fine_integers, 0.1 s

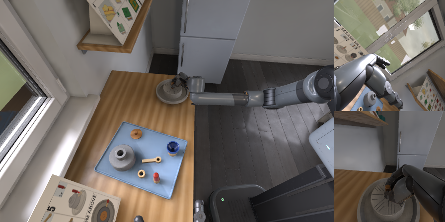R 480 -636 958, 57 -25 -78, -35 -94 4, 9, tips 17 34 123, 25 61 124, 6 59 124, -14 43 57. L 583 47 1273, 14 -99 4, -99 -14 -1, 96, tips 17 13 122, 29 -106 124, 6 -107 125, -18 -107 121. Camera 598 85 1653, -7 -60 -79, -100 10 1
48017,-63614,95788,27858,-4747,9589,917,1660,3433,12289,2479,6105,12405,560,5894,12397,-1356,4294,5658,58331,4668,127337,12753,-11141,13432,9600,1685,1261,12197,2906,-10594,12350,560,-10686,12460,-1799,-10704,12098

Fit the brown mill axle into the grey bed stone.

48030,-63620,95771,27876,-4757,9579,1166,1655,3255,12294,2475,6160,12409,560,5983,12395,-1337,4218,5620,58365,4636,127318,12755,-11143,13435,9600,1683,1261,12197,2906,-10594,12350,560,-10686,12460,-1799,-10705,12098
